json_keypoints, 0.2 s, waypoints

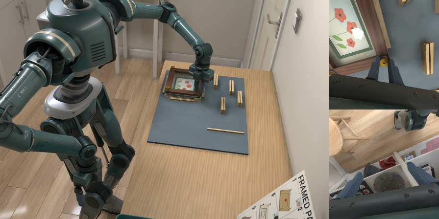R 222 -352 16, 0 -1 -100, 1 100 -1, 110. L 428 331 67, 0 0 -100, 95 -32 0, 21. Base. Camera 702 -1020 1003, -25 75 -61, 94 34 4
{"right": {"points": [222.2, -351.5, 135.8, 221.6, -417.4, 16.2, 222.6, -287.4, 15.3]}, "left": {"points": [427.8, 331.1, 187.4, 447.3, 324.1, 67.5, 408.8, 337.0, 67.3]}, "base": [0.0, 0.0, 0.000]}

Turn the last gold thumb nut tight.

{"right": {"points": [222.5, -351.4, 135.8, 222.0, -417.3, 16.3, 223.0, -287.3, 15.3]}, "left": {"points": [427.9, 331.1, 187.5, 438.4, 319.8, 67.6, 417.4, 341.1, 67.5]}, "base": [-0.1, 0.1, 0.000]}
